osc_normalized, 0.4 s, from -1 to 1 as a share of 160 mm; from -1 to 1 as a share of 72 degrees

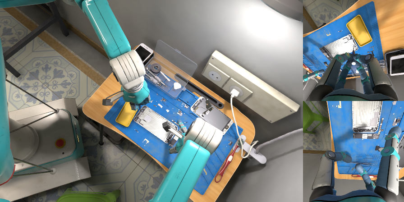R 640 -271 80, 0 0 -100, 99 -14 0, 16, tips 0 -15 111, 93 0 111, 0 14 111, -95 0 110. L 540 -79 112, 10 -6 -99, -84 52 -12, 4, tips 0 9 123, 9 0 123, 0 -8 123, -10 0 124. Base. Camera 474 -329 785, 15 33 -93, 95 -30 5

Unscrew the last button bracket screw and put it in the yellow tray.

[0.000, 0.000, 0.000, 0.000, 0.000, 0.000, 0.75, 0.000, 0.000, 0.000, 0.000, 0.000, 0.000, 0.000, 0.000, 0.000, 0.000, 0.000, 0.000, 0.008, -0.009, -0.065, 0.026, -0.012, -0.218, 1.00, 0.000, 0.000, 0.000, 0.000, 0.000, 0.000, 0.000, 0.000, 0.000, 0.000, 0.000, 0.000, 0.000, 0.000, 0.000]
